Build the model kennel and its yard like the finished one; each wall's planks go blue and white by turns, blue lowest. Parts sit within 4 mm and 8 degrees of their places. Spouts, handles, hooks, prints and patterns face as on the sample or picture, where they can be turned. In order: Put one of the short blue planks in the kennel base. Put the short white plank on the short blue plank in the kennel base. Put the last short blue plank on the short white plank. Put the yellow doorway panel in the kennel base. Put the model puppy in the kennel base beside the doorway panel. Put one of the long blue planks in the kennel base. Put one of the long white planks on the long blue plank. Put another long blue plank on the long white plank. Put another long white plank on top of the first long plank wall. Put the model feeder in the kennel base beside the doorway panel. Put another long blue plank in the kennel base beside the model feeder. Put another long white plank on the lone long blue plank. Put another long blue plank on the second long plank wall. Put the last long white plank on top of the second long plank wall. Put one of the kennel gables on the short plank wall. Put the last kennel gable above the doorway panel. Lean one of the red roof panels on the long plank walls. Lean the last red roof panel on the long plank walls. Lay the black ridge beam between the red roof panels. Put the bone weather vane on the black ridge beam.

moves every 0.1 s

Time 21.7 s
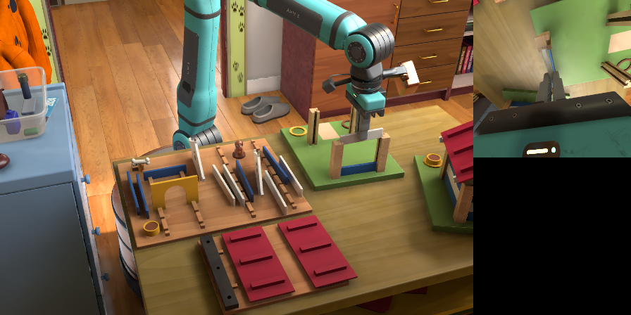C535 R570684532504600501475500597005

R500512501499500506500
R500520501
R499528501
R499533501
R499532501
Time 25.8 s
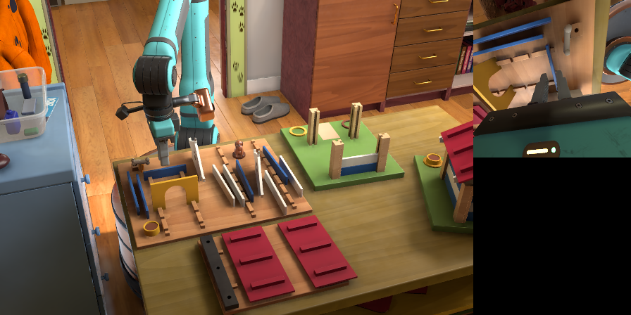C535 R450702531500600500468500595017

hold
R500500501
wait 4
R501499501
hold
hold
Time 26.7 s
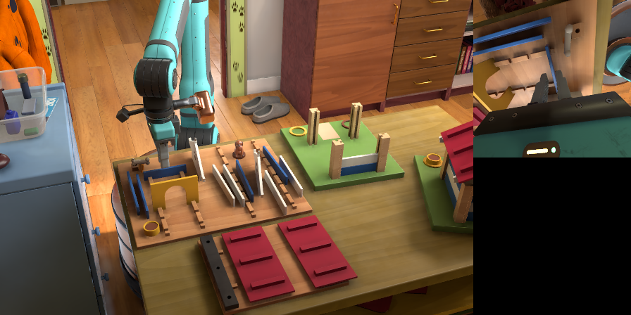C535 R450703531500600500468500595017

hold
R500503502500501500500
R501508503
R501514503
R500517502
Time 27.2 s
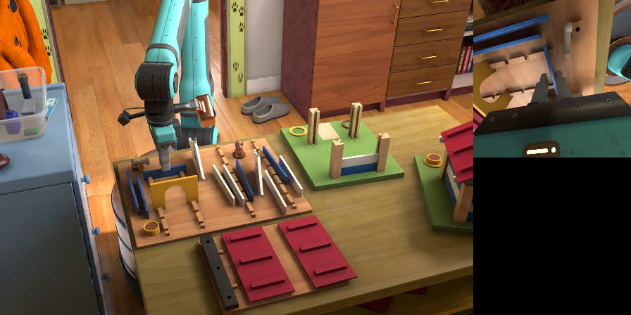C535 R451706532500600500469500595017

R500515501
R500510501
R500505501
hold
hold
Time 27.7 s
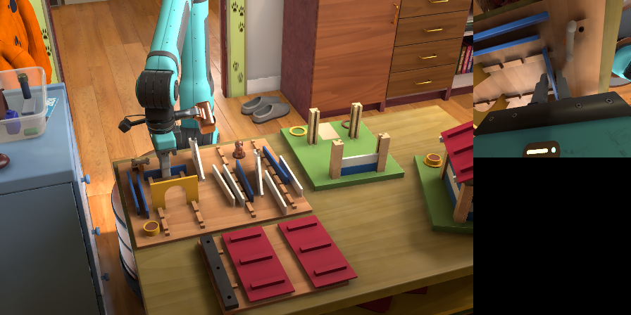C535 R451710532500600500469500595017

R500499501500500500483
hold
hold
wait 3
R500490501
R501480501
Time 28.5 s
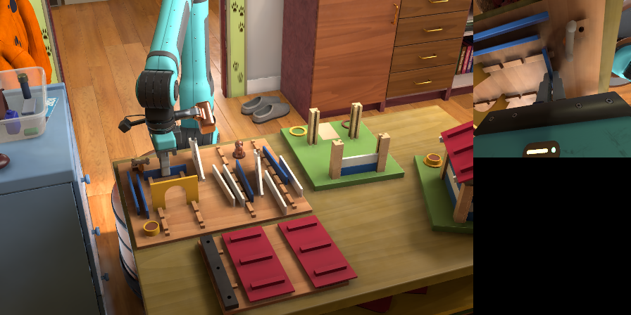C535 R451710532500600500469500595005

R502464501
R505452501
R510442501
R517438501
R525439501
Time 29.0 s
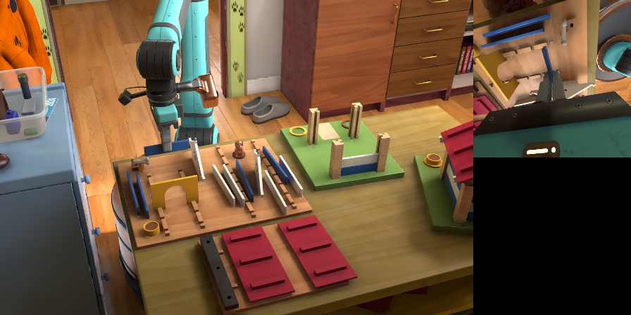C535 R454689532500600500469500595005

R533443500500500499500
R541449500500501499500
R548455500501501498500
R554462501
R558468501501501498500
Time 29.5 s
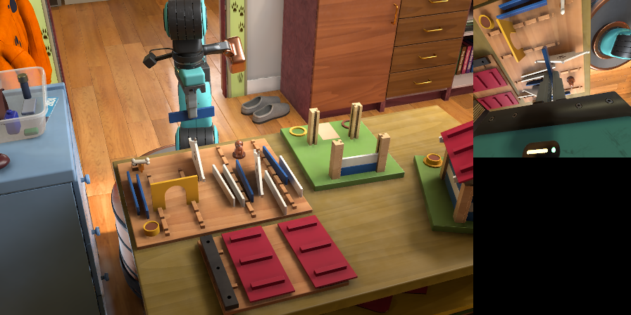C535 R472667532501600501470500595005

R561475500500501498500
R564481500500501498500
R565488500500501498500
R566492500
R567496500500501498500
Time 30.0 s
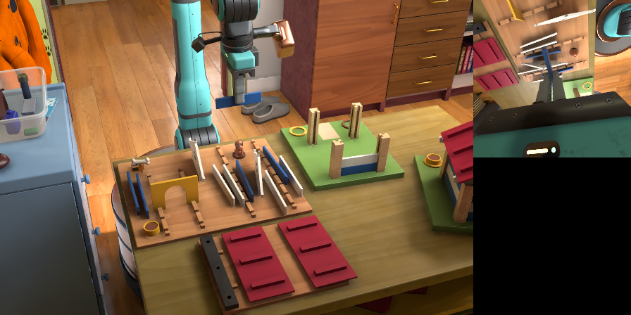C535 R500659532502600501472500596005

R567500500
R567503500501501497500
R567506500
R566509500501501497500
R566512500
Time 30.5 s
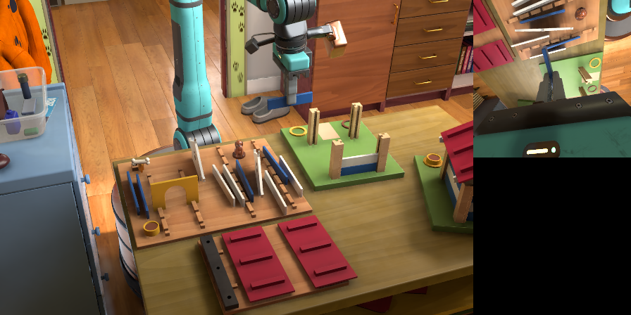C535 R530660532504600502473500596005

R565515500500501498500
R565518500500501498500
R563521500500501498500
R561525500500501498500
R554528500
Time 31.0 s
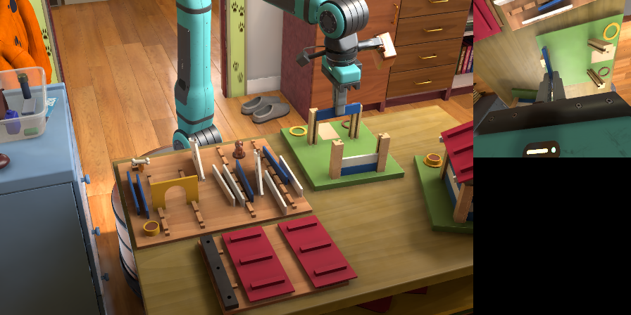C535 R558668532506600502475500597005

R545528500500501498500
R530525500
R516519500
R506511500
R501504501
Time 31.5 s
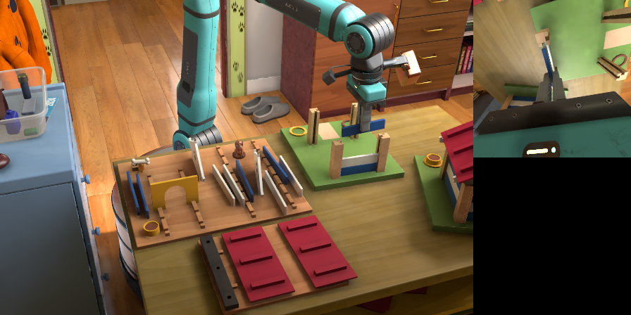C535 R571679532507600502475500597005

hold
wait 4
R498499500
hold
hold
hold
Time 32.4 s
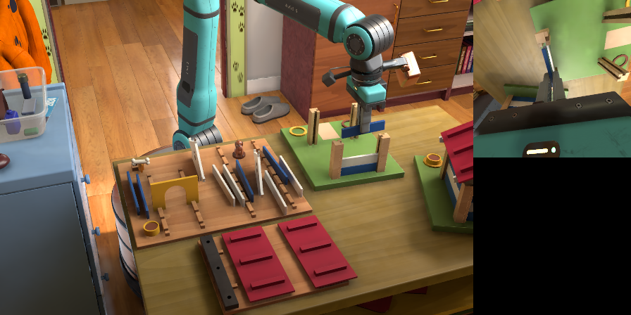C535 R571679532508600502475500597005

R499503500
R499507500
R498509500501500499500
R498507500
R497505500500500500500
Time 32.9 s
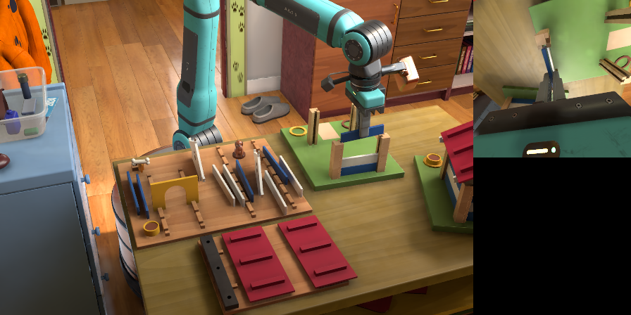C535 R571682532508600503475500597005

R497504501499500502500
R497505501499500503500
R498506501499500505500
R499509501499500505500
R500513501499500506500
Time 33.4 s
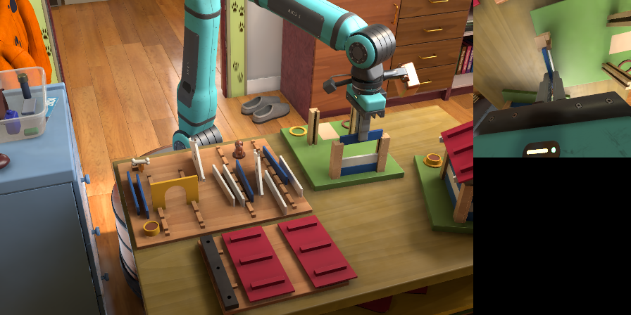C535 R570685532503600500475501597005

R500520502
R499525501
R499523501
R499516501500500500512
R499507501500500500500
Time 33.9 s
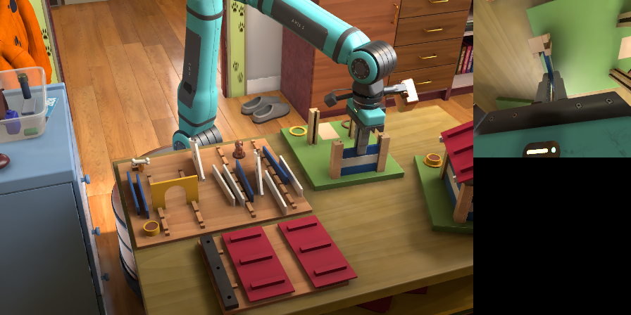C535 R570695532500600500475500597017

R499502501
hold
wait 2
R499490501
R498479500
R493462499
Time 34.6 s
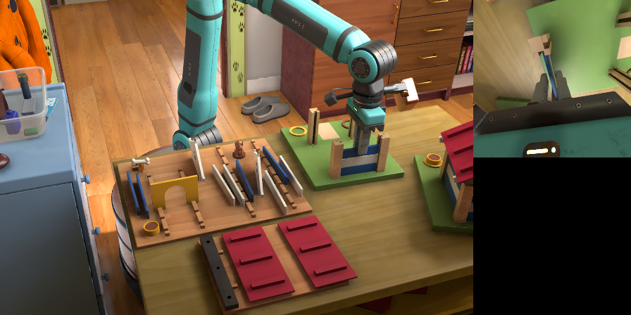C535 R570694532500600500475500597017

R485451497
R473447494
R461450491500499500500
R450459487
R442467486
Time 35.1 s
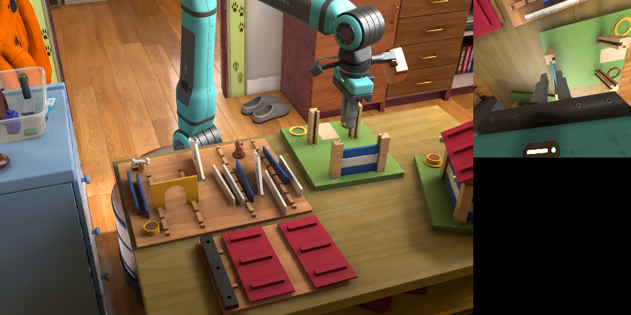C535 R558672529500600500474500597017

R438478484500499500500
R435485484
R434492484500499501500
R433497484500499501500
R433501484
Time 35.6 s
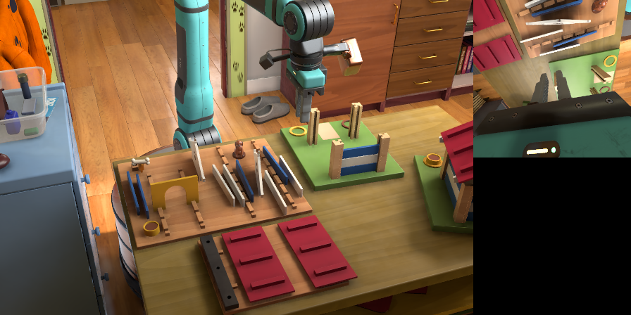C535 R530665521501600500473500596017

R433505483500499501500
R434508483
R434511484499499501500
R435514484499499501500
R435516484
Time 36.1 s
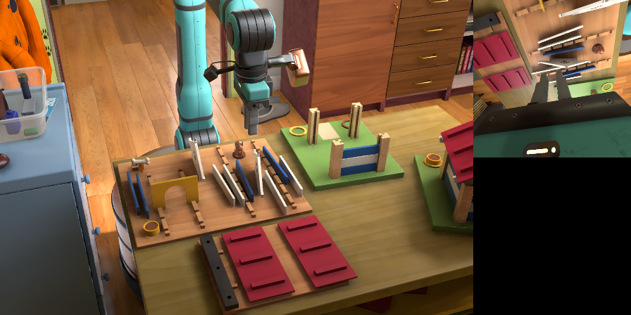C535 R504668514501600500471500596017

R436519484500498501500
R436522484
R438525485
R440527485
R446529487500499501500
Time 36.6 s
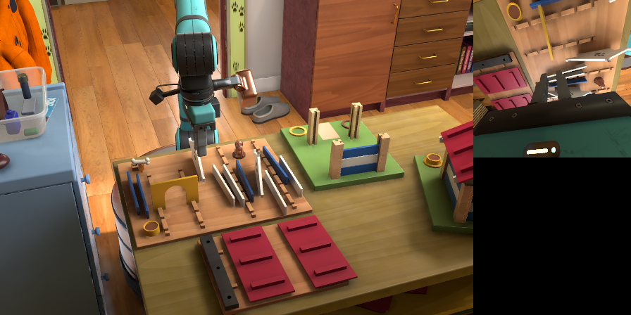C535 R473679506501600500470500595017

R455530489
R469526493
R483522496
R493512499
hold
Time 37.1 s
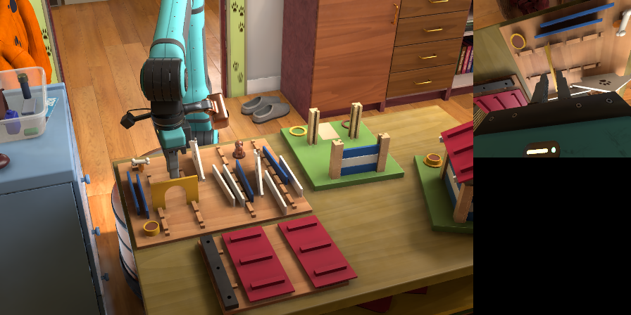C535 R460689502500600501469499595017

hold
hold
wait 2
R502499502
hold
hold
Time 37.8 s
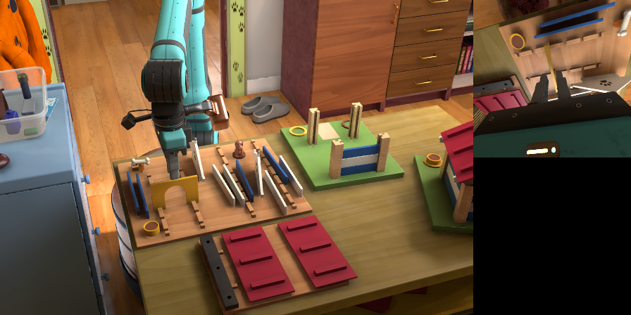C535 R460690502500600501469499595017

hold
hold
R500505502
R500511502
R500520502
R501522501
